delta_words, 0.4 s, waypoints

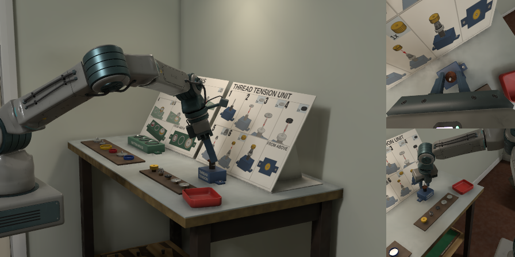R 60 396 1620, 35 94 3, 5 2 -100, 29. Camera 469, 0 19 98, 100 0 0

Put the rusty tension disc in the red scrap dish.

R up 4 tipaway 0 close 3
